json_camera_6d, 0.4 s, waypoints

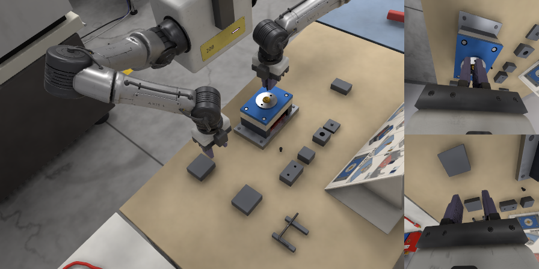R 35 33 1008, 15 58 80, 74 -60 30, 41. L 207 -160 1103, 14 58 80, 76 45 -46, 9. Base. Camera 967, -15 -59 -80
{"right": {"position": [0.035, 0.033, 1.008], "rotation": [-0.653, -0.550, 0.521, 0.743, -0.600, 0.297], "gripper": 0.041}, "left": {"position": [0.207, -0.160, 1.103], "rotation": [0.630, -0.676, 0.383, 0.764, 0.451, -0.462], "gripper": 0.009}, "base": [0.000, 0.000, 0.000]}

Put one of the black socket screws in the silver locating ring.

{"right": {"position": [0.035, 0.032, 1.008], "rotation": [-0.653, -0.550, 0.521, 0.743, -0.600, 0.297], "gripper": 0.041}, "left": {"position": [0.216, -0.154, 1.101], "rotation": [0.669, -0.650, 0.359, 0.728, 0.478, -0.491], "gripper": 0.009}, "base": [0.000, 0.000, 0.000]}
